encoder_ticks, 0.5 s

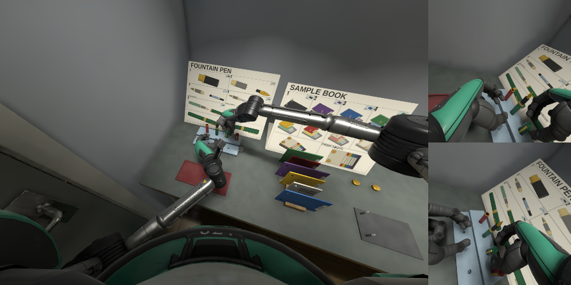R joints 72 36 -91 92 48 -48 42, 542 -52 83, 0 0 -100, 89 46 0, 30, tips 15 24 124, 24 69 125, 6 69 125, -10 40 66, -22 39 59. L joints 8 9 -49 97 -57 -70 152, 494 21 74, 83 -35 -44, -39 -92 0, 24, tips 15 -27 124, 24 -66 126, 6 -66 125, -10 -40 66, -22 -39 60. Torso joints 324. Base. Head 1 50. Camera 98 2 572, 60 1 -80, 2 -100 0
2870,2456,1014,3092,2594,1507,2527,30,15,24,124,24,69,125,6,69,125,-10,40,66,-22,39,59,2138,2148,1487,3147,1396,1255,3776,24,15,-27,124,24,-66,126,6,-66,125,-10,-40,66,-22,-39,60,324,0,0,2048,2060,2618

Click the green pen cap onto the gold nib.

2841,2441,1008,3059,2569,1536,2529,30,15,24,124,24,69,125,6,69,125,-10,40,66,-21,39,58,2136,2148,1487,3148,1395,1254,3777,24,14,-27,124,24,-67,126,6,-66,125,-10,-40,65,-22,-39,60,324,0,0,2048,2059,2618
